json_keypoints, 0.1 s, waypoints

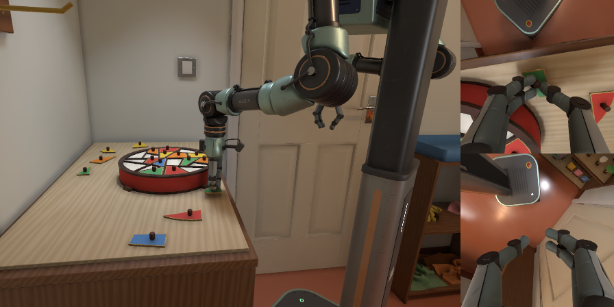R 180 -231 160, 0 0 -100, 100 -6 0, 25, tips 0 -22 146, 12 21 146, -12 21 146. L 274 317 41, 0 0 -100, -62 79 0, 4, tips 0 12 144, 12 -11 147, -12 -8 145. Base. Camera -280 915 382, 61 -74 -29, -76 -65 3
{"right": {"points": [180.0, -231.2, 280.0, 157.8, -230.0, 160.0, 203.1, -232.5, 160.1], "thumb": [0.0, -21.7, 145.6], "index": [11.5, 20.8, 146.5], "middle": [-11.5, 20.8, 146.5]}, "left": {"points": [273.7, 316.4, 161.0, 266.4, 326.0, 41.1, 281.1, 307.3, 41.0], "thumb": [0.0, 11.5, 144.4], "index": [11.5, -10.6, 147.0], "middle": [-11.5, -8.2, 144.9]}, "base": [0.0, 0.0, 0.000]}

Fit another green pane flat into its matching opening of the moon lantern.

{"right": {"points": [180.7, -231.6, 279.8, 158.5, -230.3, 159.7, 203.6, -232.8, 159.9], "thumb": [0.0, -22.0, 145.7], "index": [11.5, 20.7, 147.2], "middle": [-11.5, 20.7, 147.2]}, "left": {"points": [287.0, 315.9, 212.1, 278.5, 321.6, 92.1, 295.2, 310.7, 92.0], "thumb": [0.0, 7.5, 142.5], "index": [11.5, -5.4, 145.3], "middle": [-11.5, -8.1, 144.5]}, "base": [0.8, -0.3, 0.000]}
